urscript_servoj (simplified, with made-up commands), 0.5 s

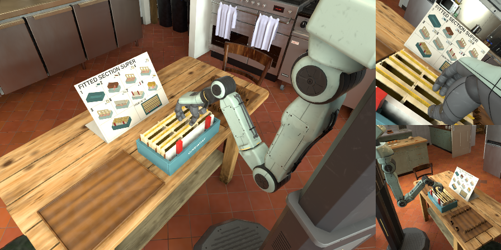R joints -17 -3 134 11 -91 -11, 470 184 162, 6 5 -100, 83 55 8, 32, tips 19 31 149, 30 82 150, 8 82 150, -13 49 79. Torso joints 637. Base. Camera -260 447 871, 68 -25 -69, -32 -95 2
servoj([-0.3009, -0.0489, 2.3459, 0.1936, -1.5954, -0.1994])
rq_move(184)
set_thumb([0.019, 0.031, 0.149])
set_index([0.030, 0.082, 0.150])
set_middle([0.008, 0.082, 0.150])
set_ring([-0.013, 0.049, 0.079])
set_torso([0.637])
set_base([0.000, 0.000, 0.0000])

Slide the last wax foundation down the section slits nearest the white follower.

servoj([-0.0241, 0.1219, 2.3014, 0.3733, -1.7741, -0.3521])
rq_move(174)
set_thumb([0.019, 0.028, 0.149])
set_index([0.030, 0.084, 0.150])
set_middle([0.008, 0.083, 0.150])
set_base([0.000, 0.000, 0.0002])
